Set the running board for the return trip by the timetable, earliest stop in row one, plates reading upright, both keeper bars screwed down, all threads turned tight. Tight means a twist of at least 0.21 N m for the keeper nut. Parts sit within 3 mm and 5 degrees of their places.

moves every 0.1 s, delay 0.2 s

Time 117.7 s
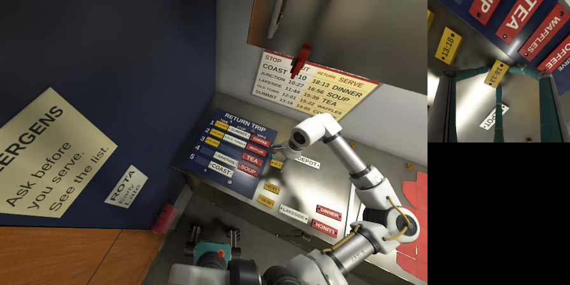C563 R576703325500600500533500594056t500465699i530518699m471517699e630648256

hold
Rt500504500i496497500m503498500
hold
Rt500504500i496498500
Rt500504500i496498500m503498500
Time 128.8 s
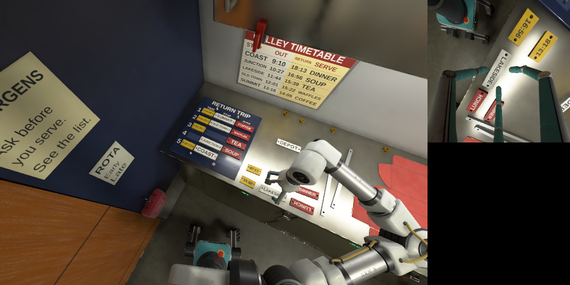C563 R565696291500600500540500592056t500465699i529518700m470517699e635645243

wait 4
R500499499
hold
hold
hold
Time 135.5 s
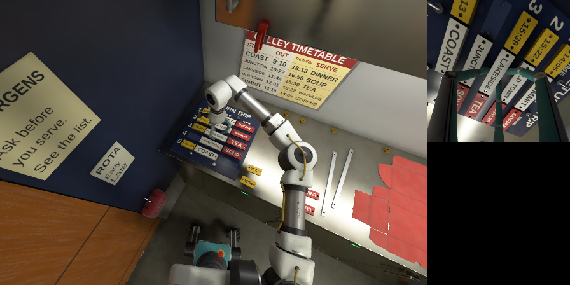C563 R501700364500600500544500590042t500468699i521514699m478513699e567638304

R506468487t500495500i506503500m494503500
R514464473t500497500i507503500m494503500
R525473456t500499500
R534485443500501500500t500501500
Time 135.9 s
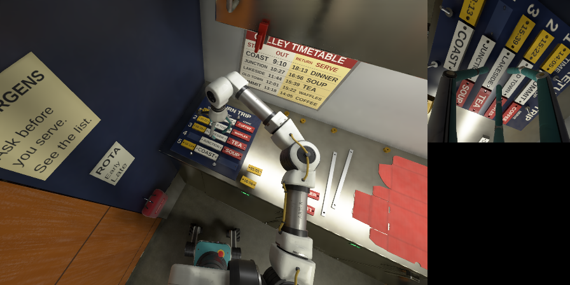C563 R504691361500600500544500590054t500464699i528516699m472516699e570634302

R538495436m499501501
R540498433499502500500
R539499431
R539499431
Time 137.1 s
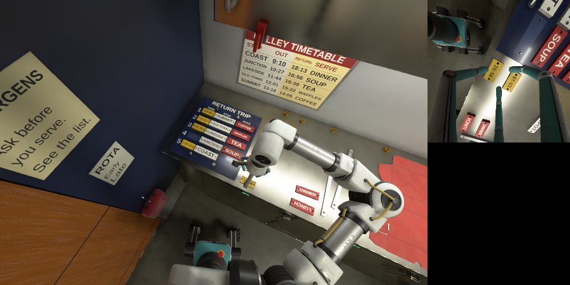C563 R537695303499600501548499588057t500465699i530517699m470518700e618638272

hold
hold
hold
R499504499
R499509499
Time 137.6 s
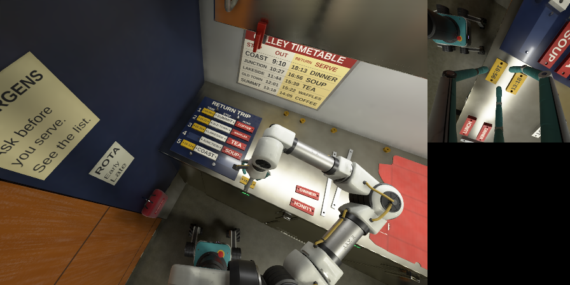C563 R538696303500600500547500588057t500465699i530517699m470518700e619640272

R500513499
R500513499
R499511499
R499508499
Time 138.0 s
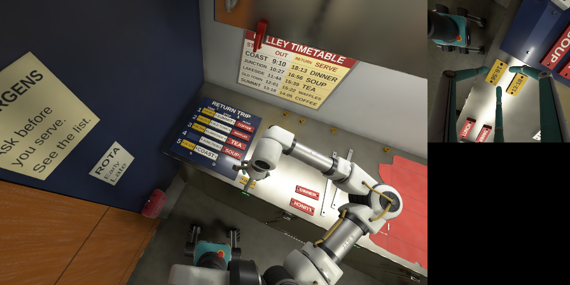C563 R538700303500600500547500588057t500465699i530517699m470518700e619642271

hold
R499501499
hold
hold
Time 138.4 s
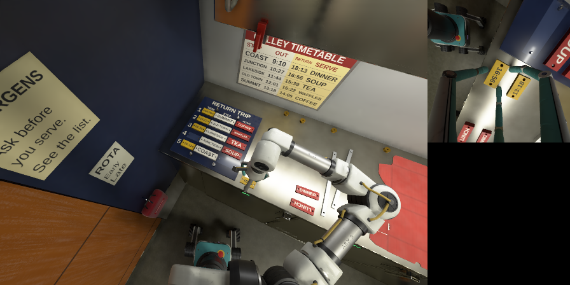C563 R538702303500600500548500588057t500465699i530517699m470518700e620643271

Rt500505500i496498500m504497500
hold
Rt500505500i496498500m505497500
Rt500505500i496498500m504497500
Rt500501500
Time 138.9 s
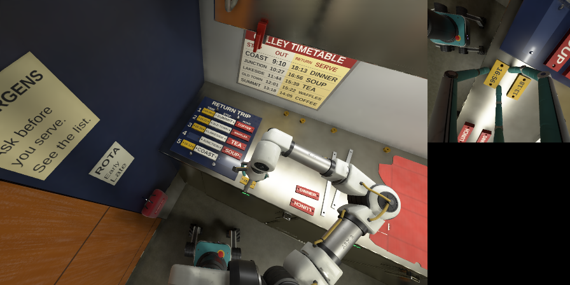C563 R538702303500600500547500588047t500470700i526515699m475515700e620643271

Rt500503499i496497499m505497498
Rt500508498i492494498m510494497
Rt500509498i493495498m508495498
R498494499t500510498i494495499m506494499
R499484499i496495499m504493499
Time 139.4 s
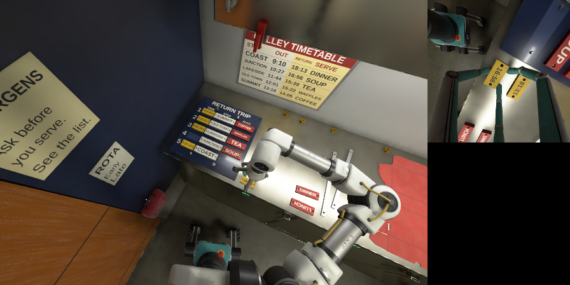C563 R538702303500600500547500588040t500471699i522514699m479514699e620643271

R494470504t500508498e495486503
R486457511500499500500i497494498m504492498e486478511
R472458523
R457471537
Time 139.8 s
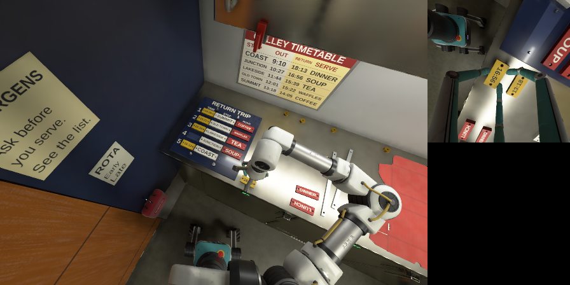C563 R537697304499600500547500588040t500471699i521514699m479514699e617639273

R445486548
R439496553500499500500t500509498i498494499m503493498
R437499554500499500500e438494542
R438499554e436494537
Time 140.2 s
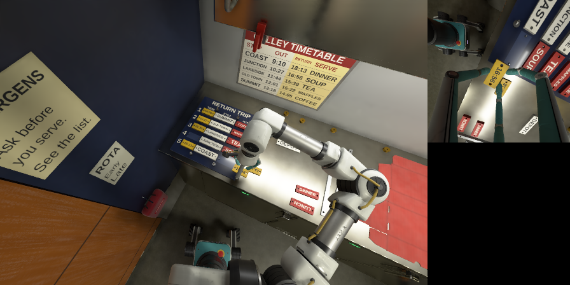C563 R523688317500600500547501588040t500471699i521513698m479513699e601634288

R438499554501499500500i494496499m507495498e434494532
R438499554
R438499554
R438499555502499500500
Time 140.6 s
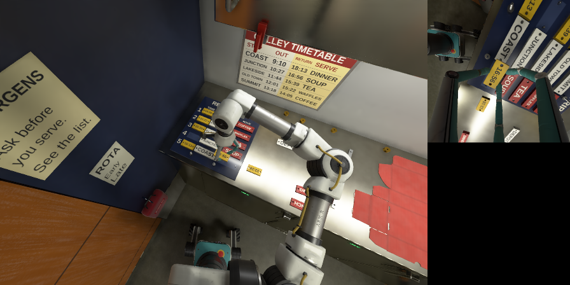C563 R503688335500600498546501589039t500471699i520514699m480514699e578631299

R440502553i496494498m505493498
R443507550502499500500
R454513540
R470521526
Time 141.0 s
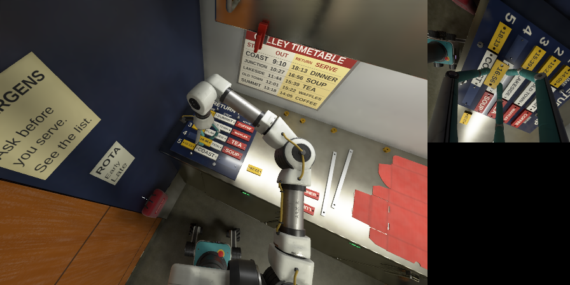C563 R482688354500600499545501589038t500471699i519514698m481514699e551632305

R486520513
R496513504
R499505500i497494498m504492498
hold
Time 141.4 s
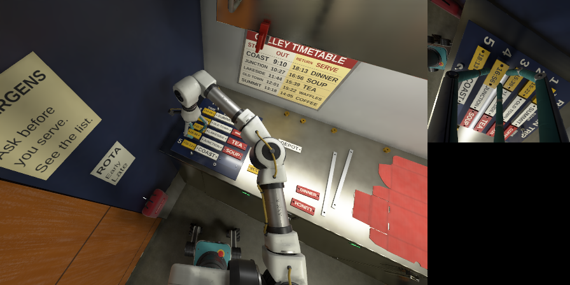C563 R473695362500600499544500590038t500471699i519514698m481514699e541635306

hold
hold
R499502499500499500500i498494499
R499504499499498500500
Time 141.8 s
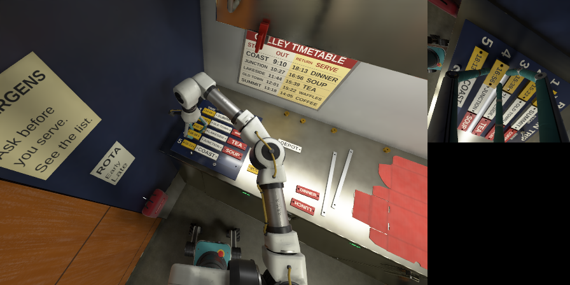C563 R473696363500600500544500590038t500471699i519513698m480513698e541635306

R499507499
R499508499i496496499m506495498
R499508499
R499507499
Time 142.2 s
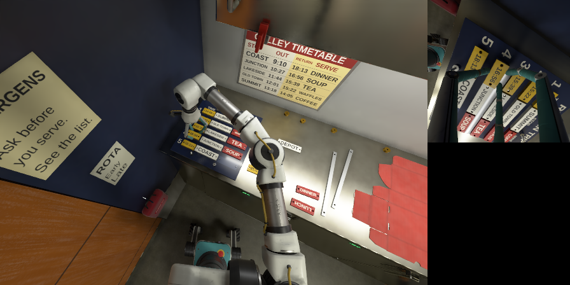C563 R473698363500600499543501590038t500471699i520513698m481513698e541637306

R499505499
hold
Ri496494499m504494499
hold
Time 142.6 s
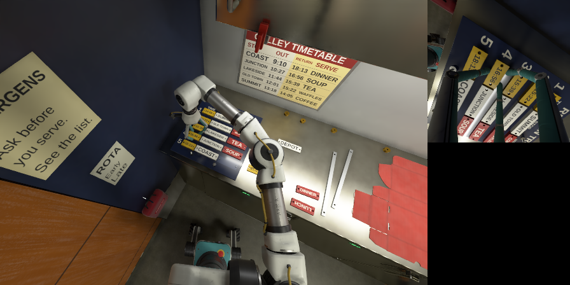C563 R473700363500600499543501590038t500471699i519514698m481514698e541638306

hold
Rt500504499i498497499m502497499
Rt500501500i500500499m500500499
R499499499500501500500t500499500i501501500m499500500
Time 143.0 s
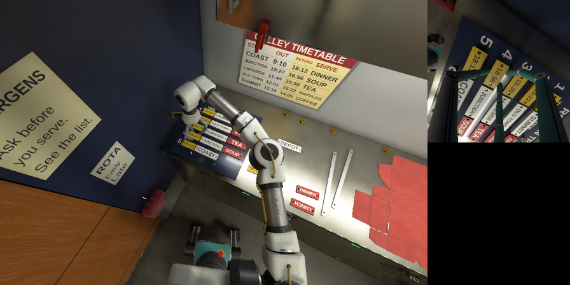C563 R473700363500600499543501590038t500471699i519514698m481514699e541638306

R499498499t500499500i502501500m499501500
R500489498t500498500i502501500m498501500
R502478497500499500500t500497500i503501500m497501500
R515467490t500495500i507502501m492503501
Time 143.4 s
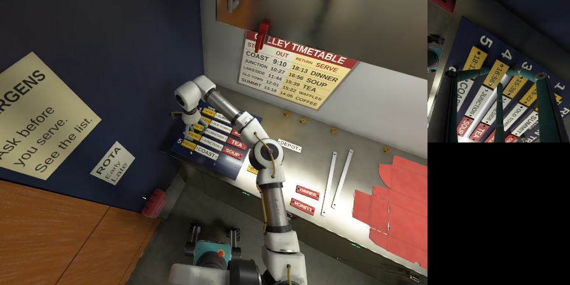C563 R473699363500600499543501590042t500469699i521515698m480515698e541637306

R531465481t500497500i507502501m492502501
R551474472t500499500i506501501
R564486465500499500500m497500500
R571495461
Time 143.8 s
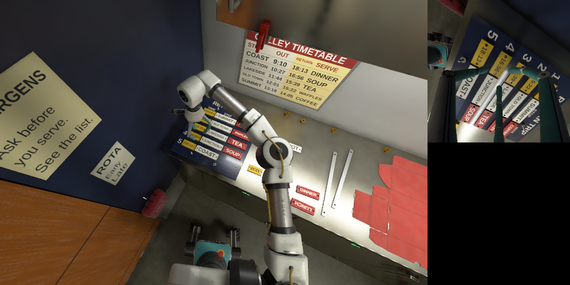C563 R482689358500600499543501591055t500465699i528517699m471517699e553632305

R573498459
R573499458499499500500
R573500459e575504468
R573500459499498499500i501500500e572506463
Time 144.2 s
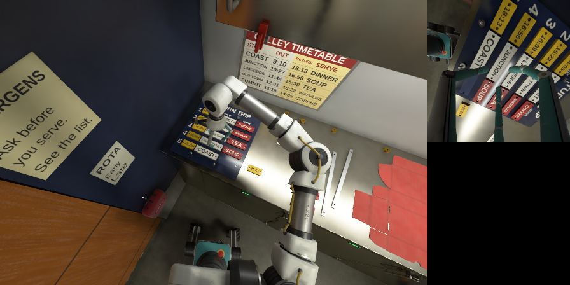C563 R506688345499600500542500591056t500465699i529517699m470517699e581633299

R572500459e569507458
R572499459e565509454
R572499459499499499500
R572499459
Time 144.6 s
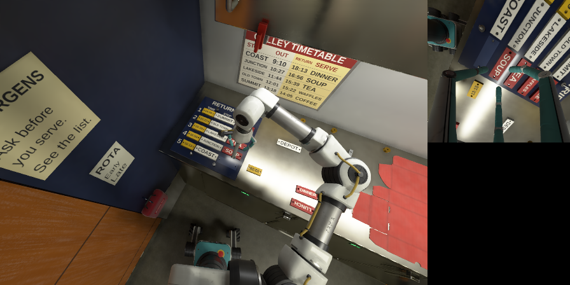C563 R534688330499600500540500592057t500465699i530517699m470517699e604634285

R572499459499499500500
R572499459499499500500
R572499459500499500500e546514431
R572499459500499499500e540513429
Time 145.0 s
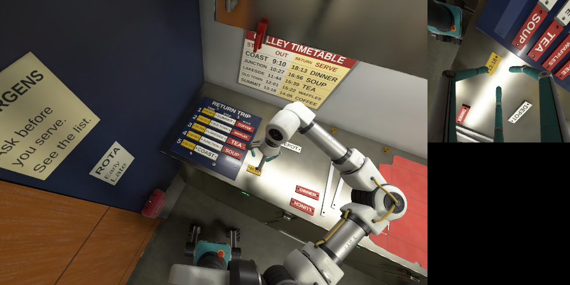C563 R555688318499600500539500592057t500465699i530517699m470517699e623639265

R572499459500499499500e534513427
R572499459499498499500
R572500460
R568505462
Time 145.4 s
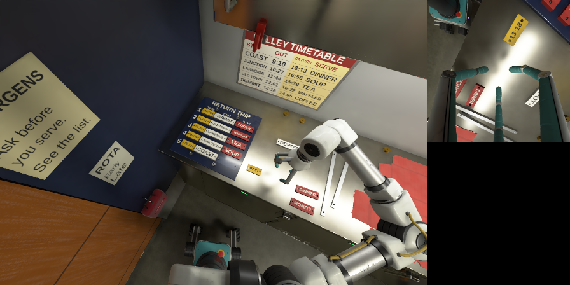C563 R580689305499600501538500593057t500465699i530517699m470517699e636644241

R561512465500499499500
R542520475
R523523485
R508518494
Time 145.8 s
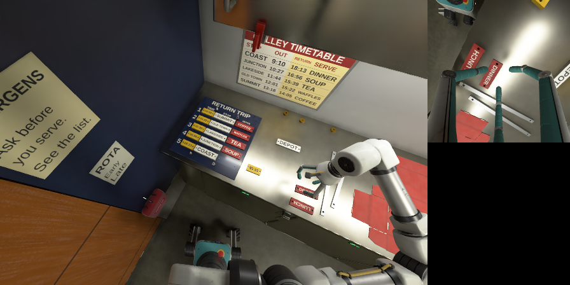C563 R602694294499600501536500593057t500465699i530517699m470517699e640649220

hold
hold
hold
hold
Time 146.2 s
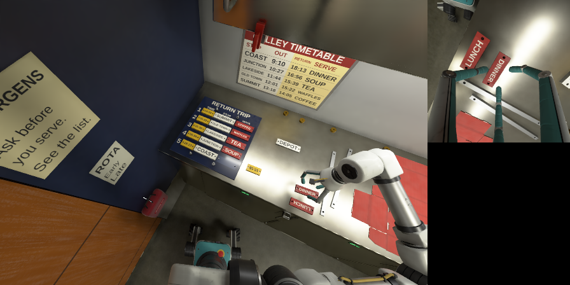C563 R604697293500600500536500593057t500465699i530517699m470517699e641651216

R498503499500501500500
R497507498
R497511498499501500500
R498512499
R498511499
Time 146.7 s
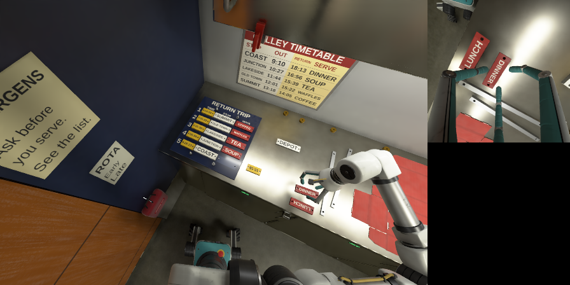C563 R603700293500600500537500593057t500465699i530517699m470517699e641651216

R499508499
hold
hold
hold
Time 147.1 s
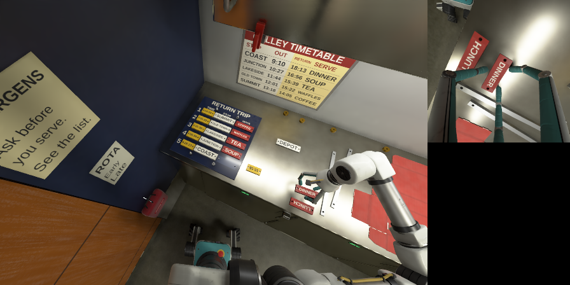C563 R603703293500600499537501593057t500465699i530517699m470517699e641652215

hold
Rt500505500i496498500m504498500
hold
Rt500505500i496498500m504498500
Rt500505500i496498500m504498500
Rt500501500i500500501m500499500
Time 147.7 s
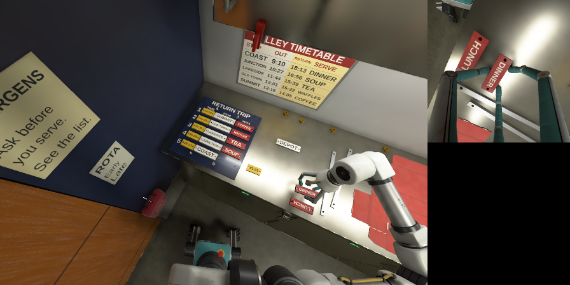C563 R603703293500600499537501593049t500469699i527515699m473516699e641652215

Rt500504499i495497499m505497499
Rt500507498i491494497m509494497
hold
R498493499t500509498i493494498
R498482499i496494499m504494499
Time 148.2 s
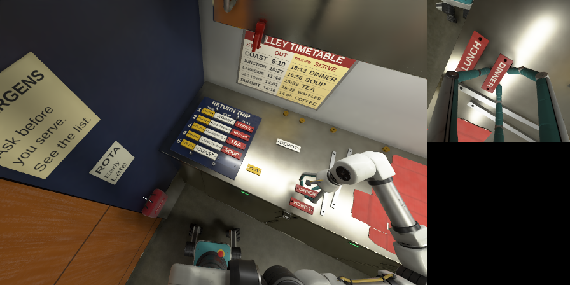C563 R603703293500600499537501593040t500471699i521514698m479514698e641652215

R491468503
R479456508t500508498i496493499
R459459515500501499500e496484543
R440472523500502499500i497493498m503493499
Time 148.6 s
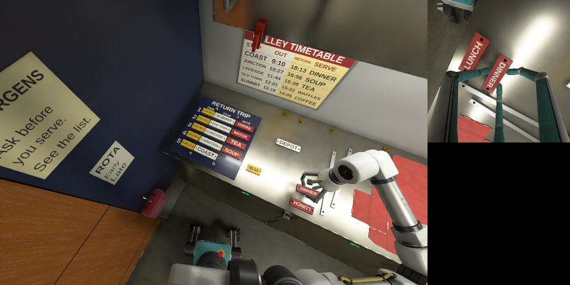C563 R602697293499600500537501593040t500471699i521514699m479514698e640650220

R426487527
R420496530500502500500
R418498530e473484571
R417499531500502501500i498493499m502494499e468485570
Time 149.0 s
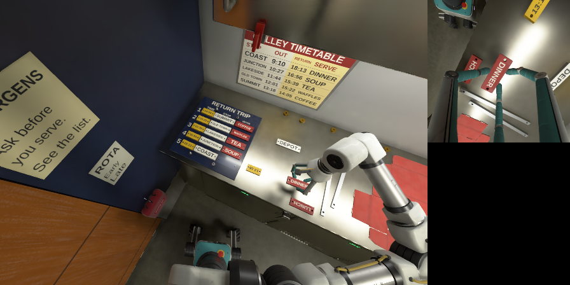C563 R579688302501600499539500592040t500471699i521513698m479513699e636643241

R417499530500502501500e461483569
R417499531501502501500
R418499531501502500500
R418498531501502500500i498493499m501493499
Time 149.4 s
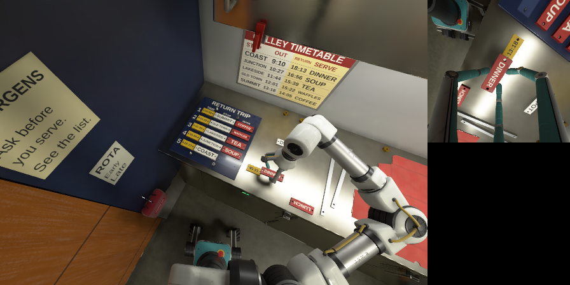C563 R555688311500600499541501591040t500470699i522513698m479513699e623637266

R419501530
R422505528501502501500e442494548
R437513522
R459521514
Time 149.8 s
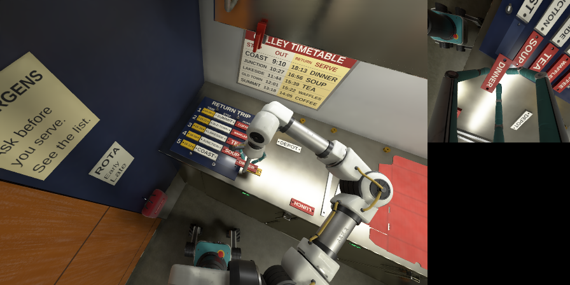C563 R528688321501600499543500590040t500470699i522513698m479513699e602634286

R479521507
R492514502
hold
hold
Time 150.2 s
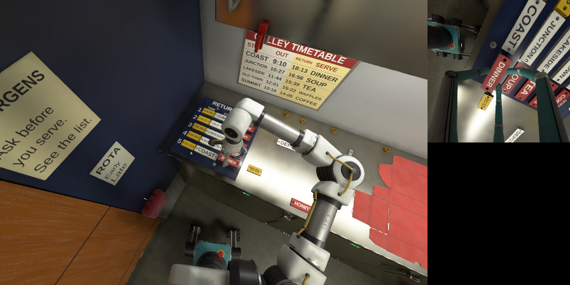C563 R515695327500600500544500590040t500470699i522512698m479512699e595636292

hold
hold
R499501499499500500500
R499504498
R499506498
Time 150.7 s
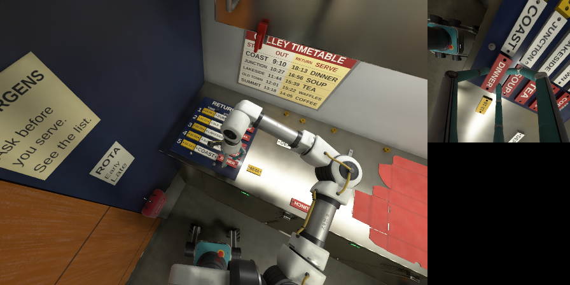C563 R515696327500600500544500590040t500470699i522512698m479512699e595636292

R499508499
R499507499
R499507499
hold
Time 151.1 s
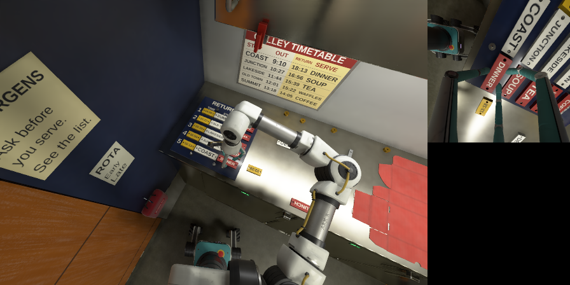C563 R515698327500600499544501590040t500470699i522512698m479512699e595638292

R499502499
hold
hold
hold
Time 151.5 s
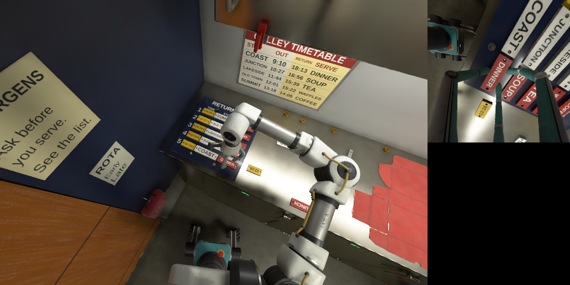C563 R515700327500600499544501590040t500470699i522513698m479512699e596638292

Rt500507499i499495500m501495500
Rt500502500i500498500m500498500
R499499499500501499500t500499500i501500500m499500500
R499498499t500499500i501501500m499501500
R499488499t500499500i502501500m498501500
R502477498t500498500i503501500m497501500
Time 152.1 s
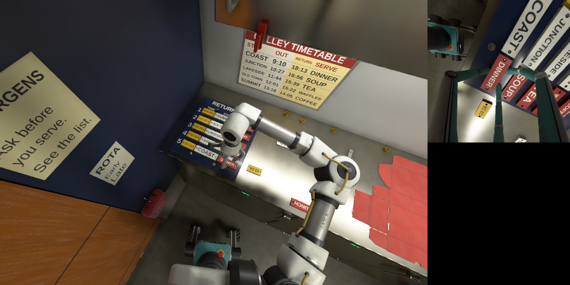C563 R515700326500600499545501590043t500468699i522513699m478513699e595638292

R517467496500506500500t500496500i504502500m496502500
R536466493500513500500t500497500i505503500m495503500
R557474491500520500500t500499500i504502500m495503500e544492465
R572486488500525500500t500501500i503502500
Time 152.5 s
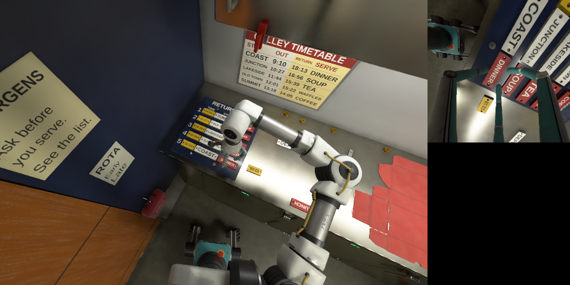C563 R518693326501600499548501588050t500465699i526515699m474515699e599635289

R580494487500528500500
R583498487500530499500
R583499487500530499500
R582499486500530499500e543511443
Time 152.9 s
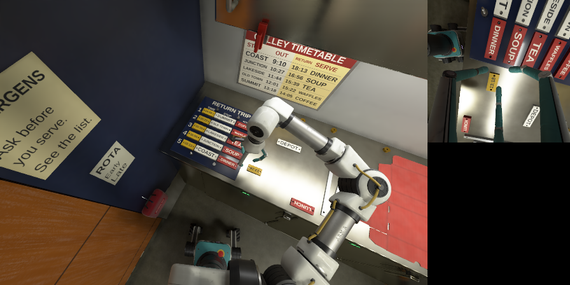C563 R545688323499600499574501567056t500465699i530517699m470517699e617636274

R582499486500530499500e538510442
R582499486500530499500e532510444
R582499486500530499500e528511444
R582499487500530499500
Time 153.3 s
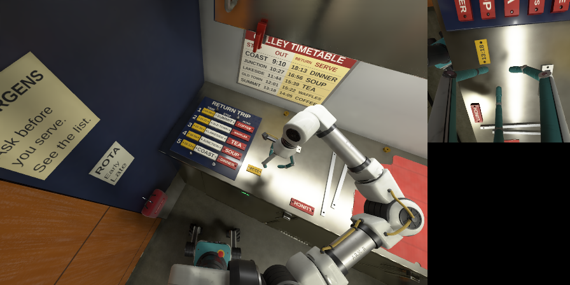C563 R570688319499600499591501542056t500465699i530517699m470517699e630639254

R583498487500530499500
R583499486500530499500
R583499486500530499500
R582499486500530499500
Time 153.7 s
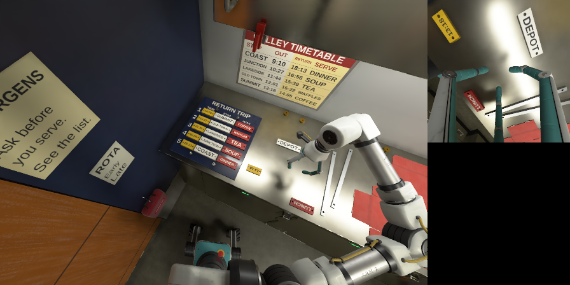C563 R598688315499600500600501507056t500465699i530517699m470517699e637643238

R582498487500530499500
R581500486500529499500
R577505487500528499500
R569512488500525499500
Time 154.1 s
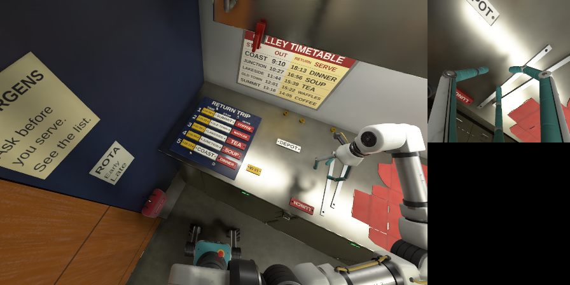C563 R630688311499600500595501468056t500465699i530517699m470517699e639646228

R548520491500517499500
R526524495500509498500
R509518498
R501509499
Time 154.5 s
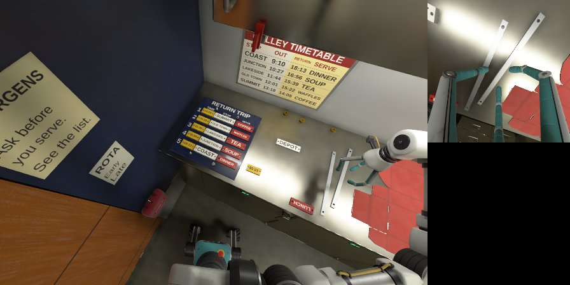C563 R648693308499600500585501448056t500465699i530517699m470517699e640649223

hold
hold
hold
R498501500501500500500t500505500i496498501m504498501
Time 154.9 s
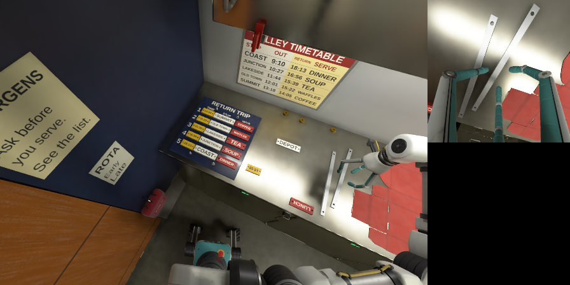C563 R649697308500600500585500447056t500465699i530517699m470517699e640649223

R498504501i492495501m508495501
R499507501t500505500i496498500m504498500
R499508501t500505500i496497500m504497500
R499510500t500501499i497498499m503498499
